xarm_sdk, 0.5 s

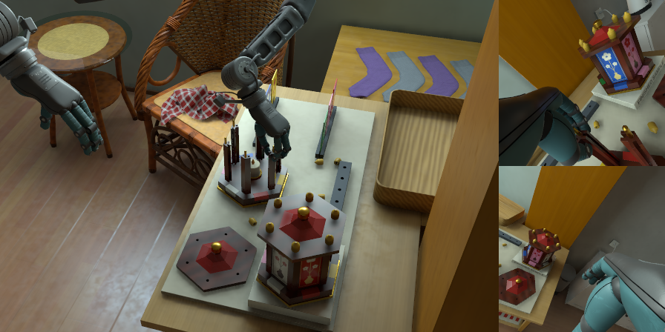R 501 -345 487, 1 -1 -100, 87 50 0, 96, tips 15 -12 123, 21 106 124, 4 106 125, -13 107 122. L 472 141 165, 10 3 -99, -97 -24 -10, 14, tips 14 -32 124, 24 -60 126, 7 -61 125, -10 -43 56. Base. Camera 1364 -538 1165, -60 41 -68, 57 82 -1
right.set_servo_cartesian([501.3, -345.1, 486.9, 179.9, 0.4, 119.7])
right.set_gripper_position(850)
right.move_thumb(15.0, -12.1, 123.1)
right.move_index(21.1, 105.6, 124.2)
right.move_middle(4.0, 106.3, 125.3)
right.move_ring(-12.5, 106.7, 121.6)
left.set_servo_cartesian([472.4, 140.9, 165.1, -174.2, 0.5, -76.1])
left.set_gripper_position(121)
left.move_thumb(14.5, -32.0, 124.0)
left.move_index(23.8, -60.0, 125.6)
left.move_middle(6.5, -61.3, 124.8)
left.move_ring(-9.9, -42.6, 56.4)
base.move(0.0, 0.0, 0.0)

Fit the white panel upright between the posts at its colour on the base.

right.set_servo_cartesian([501.4, -345.1, 487.2, 179.9, 0.4, 119.7])
right.move_thumb(14.9, -12.0, 123.1)
left.set_servo_cartesian([472.8, 140.1, 204.8, -174.2, 0.5, -76.6])
left.set_gripper_position(156)
left.move_thumb(14.6, -31.6, 124.0)
left.move_index(23.8, -63.9, 125.6)
left.move_middle(6.6, -63.0, 124.9)
left.move_ring(-9.9, -40.6, 65.1)
base.move(0.1, 0.0, 0.0)
